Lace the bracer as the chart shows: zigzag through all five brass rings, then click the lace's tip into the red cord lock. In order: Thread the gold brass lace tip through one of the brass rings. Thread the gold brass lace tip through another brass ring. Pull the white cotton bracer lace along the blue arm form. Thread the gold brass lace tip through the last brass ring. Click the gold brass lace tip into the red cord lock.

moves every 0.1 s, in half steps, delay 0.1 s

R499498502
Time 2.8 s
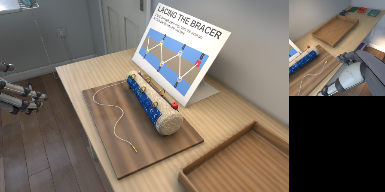C540 R445556324529561573575533443081t513490603i518589604m503590605r489590602e413524232

R499504502
R499516502e500518500
R498534501e499538498
R498552501e499552498
R500562500e502556499
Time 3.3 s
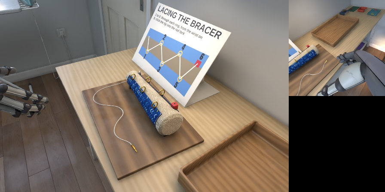C540 R445559324529562573575534443081t513490603i518589604m503590605r489590602e413527232

R499558502e502552499
R499550502e500550500
R499546502e500550500
R498546501e499550498
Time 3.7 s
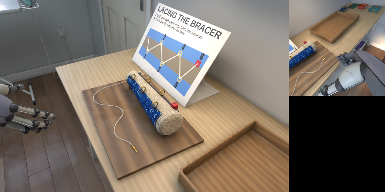C540 R445570324529561573575534443081t513490603i518589604m503590605r489590602e413537232

R498542501e499546498
R498528501e498540499
R499512502
hold
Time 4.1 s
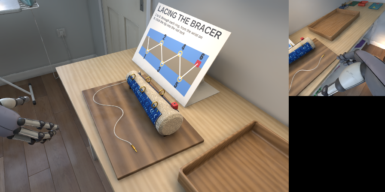C540 R445578324529561573575534443081t513490603i518589604m503590605r489590602e413545231

hold
hold
hold
B503500501
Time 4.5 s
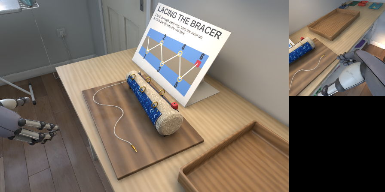C540 R445578324529561573575534443081t513490603i518589604m503590605r489590602e413546232

B512498507
B526496514
B540494521
B551493526
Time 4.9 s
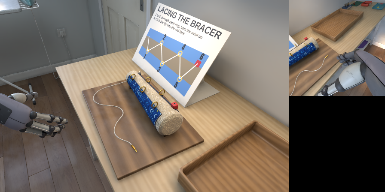C540 R450577330527561574576533445081t513490603i518589604m503590605r489590602e420546236

B556493529
B557493530
R496498501 B554493529
B547494525
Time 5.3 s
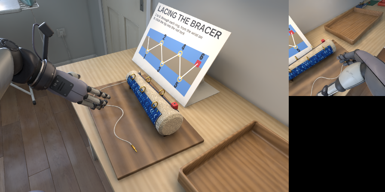C540 R470578353520562576581534452081t513490603i518589604m503590605r489590602e446546255

B536495519
B523497512
hold
hold
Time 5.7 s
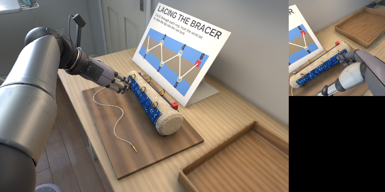C540 R480578366516562577583534456081t513490603i518589604m503590605r489590602e463546269

hold
hold
hold
hold
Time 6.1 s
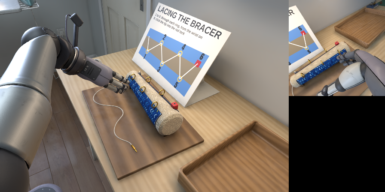C540 R479578366516561577583534456081t513490603i518589604m503590605r489590602e463546269

hold
hold
Rm500499500
Ri498500500m500484499r500491501
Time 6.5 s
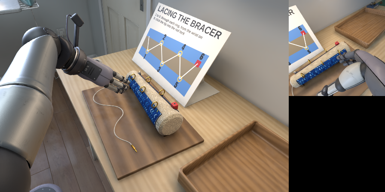C540 R479578366516561577583534456081t513490603i518589604m503590605r489590602e463546269

Ri496500500m500463488r500464495
Ri496500500m501453468r502447473
Ri497500500m502465463r502457456
Rm501485473r502481464
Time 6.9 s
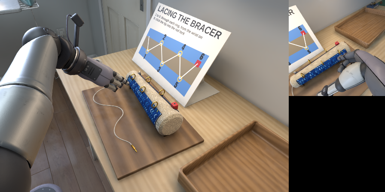C540 R479578366516561577583534456064t513490603i514589604m504544584r490543587e463546269

Rm501496489r501496482
Rm500499495r500499494
Rt500501500m500500496r500500495
R500500500498498499500t500508501i500492501m500500497
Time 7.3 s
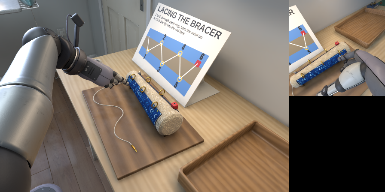C540 R479578366516561577583534456061t513490603i513589604m505536565r492533558e463546269

R505504496495494497500t500511498i500489497r500501498
R512508492491486496500t500513492i500486490
R518514491486480494500t500513487i500488487
R523518487481474491500t500510489i500490490
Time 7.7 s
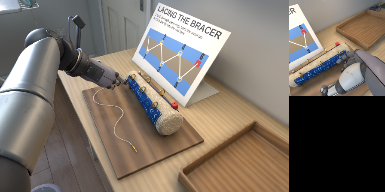C540 R480579365513564576586531459039t513504599i513573598m505536563r491534555e463547268

R525520485476470490500t501511494i501490496
R526522482474468488500t501510497i501490499
R526522482474468488500t501512499i501488500
R524524481476468488500t501509500i501495500
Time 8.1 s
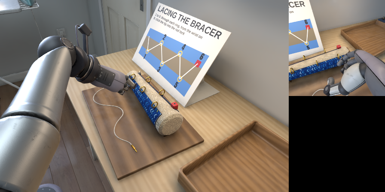C540 R485583361504574567594520472019t514517591i514560592m505536562r492534556e463553264

R521526480475468490500t500506500i500495500
R519526478475468490500t500503500i500498500
R516528477474468488500t499496499i501494498m500500499r500500499
R512528474476466488500t500498500i500499500m500501500r501500500
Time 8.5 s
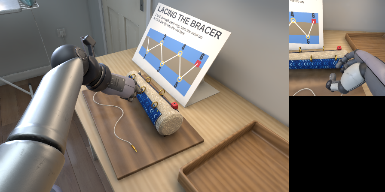C540 R489589357497584555599510490008t514524591i515554592m505536562r491534555e462558261

R509530473476466488500t500501499i500497499m500501500r500500499
R507532471474468488500t501509497i501493497m500500498r500500498
R505532472474468488500t500502499i500499499m500500501r499500500
R505530474474468488500t500500501i499503501m500500501r500500501
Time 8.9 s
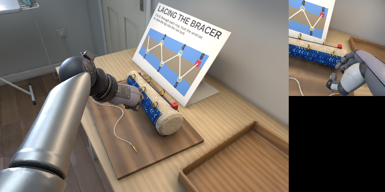C540 R491595351494591540600503510003t514527589i516549590m505537561r492534554e460564257

R505532474475468490500i499505502
R505532474475468490500
R505532474475466490500
R505530474474466488500
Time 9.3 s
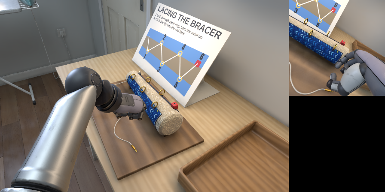C540 R492601346493597524596499529007t514525591i515553591m505537562r492534555e459570255

R507530473474466488500
R506528476476470490500
R507526479479472491500
R504520484483478492500
